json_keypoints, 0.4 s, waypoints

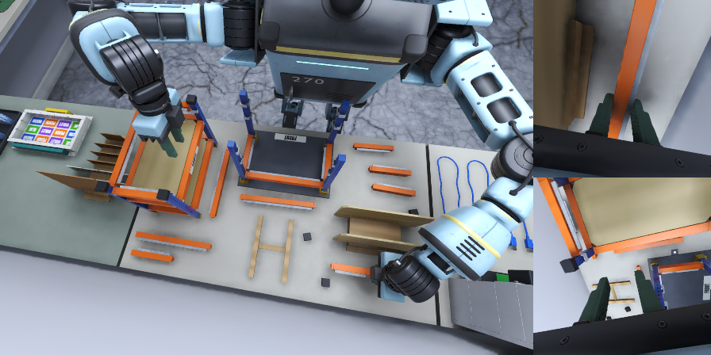R 406 -337 330, 21 0 -98, -98 -2 -21, 36. L 602 231 59, 0 1 -100, 100 2 0, 25. Base. Camera 627 -52 834, -33 -11 -94, -18 98 -5
{"right": {"points": [380.6, -338.0, 447.1, 432.7, -337.0, 335.5, 378.3, -337.9, 324.0]}, "left": {"points": [601.7, 229.9, 179.3, 624.3, 231.1, 59.3, 579.1, 230.4, 59.2]}, "base": [0.0, 0.0, 0.000]}

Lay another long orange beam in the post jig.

{"right": {"points": [380.2, -337.8, 447.0, 432.4, -336.9, 335.5, 378.0, -337.7, 323.9]}, "left": {"points": [601.0, 228.8, 334.8, 610.7, 229.8, 214.8, 590.6, 229.5, 214.8]}, "base": [-0.1, -0.1, 0.000]}
